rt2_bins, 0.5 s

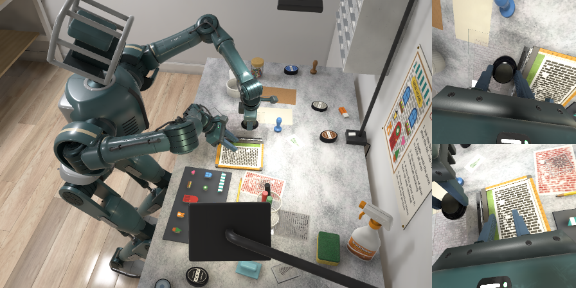R 457 93 45, 71 8 -70, 7 -100 -4, 35. L 503 198 72, -1 24 -97, 7 -97 -24, 46. Base. Camera 590 -864 1086, -14 67 -73, 98 19 -2

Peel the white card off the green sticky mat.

0 123 125 129 131 128 131 80 125 125 124 132 129 128 171 128 128 128
